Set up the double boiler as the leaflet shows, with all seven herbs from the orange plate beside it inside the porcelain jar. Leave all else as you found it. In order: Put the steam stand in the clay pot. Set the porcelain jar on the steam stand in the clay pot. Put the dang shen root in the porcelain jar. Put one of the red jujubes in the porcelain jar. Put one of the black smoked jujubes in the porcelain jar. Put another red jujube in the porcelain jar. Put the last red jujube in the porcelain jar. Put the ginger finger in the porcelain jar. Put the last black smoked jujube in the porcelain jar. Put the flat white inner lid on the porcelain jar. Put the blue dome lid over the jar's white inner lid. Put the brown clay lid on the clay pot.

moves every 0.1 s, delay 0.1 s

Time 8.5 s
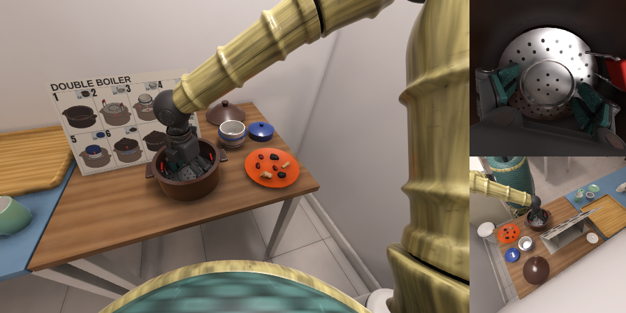C544 R463609342500600500586500448102e566489329 E499544

hold
hold
hold
R500488500
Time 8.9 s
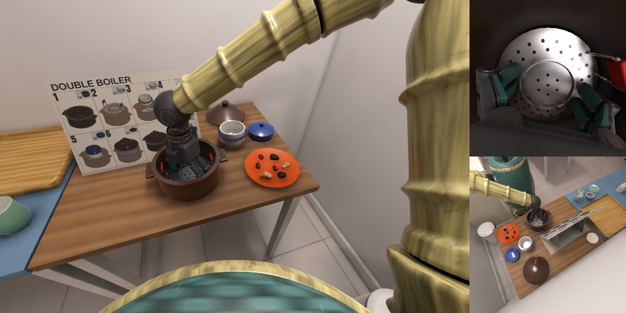C544 R463608342500600499586500448102e566489329 E499544

R500477500e508493492
R500466500e511491489
R500462500e512491488
R501460501e513490488
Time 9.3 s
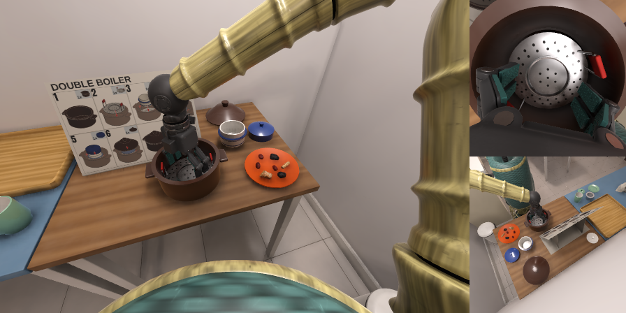C544 R463595342500600500585500448102e571484324 E499544

R504463503500500499510e513492490
R512469514e519497493
R521476524500500500500e525502496
R528483534e528507499
